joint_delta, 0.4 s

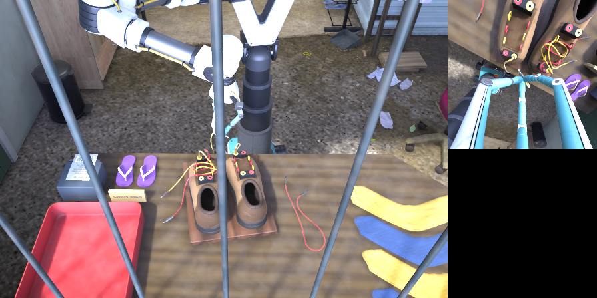R joints 107 55 -113 118 -87 80 -21, 395 -200 970, -3 -5 -100, -14 -99 6, 1, tips 0 -5 199, 8 5 199, -6 2 199. Torso joints 398. Base. Camera 1298 -305 1835, -69 8 -72, 14 99 -2

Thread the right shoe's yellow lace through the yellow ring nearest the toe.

R472325486361516574346499t500506498i491495497m507497497 T499 B500500500
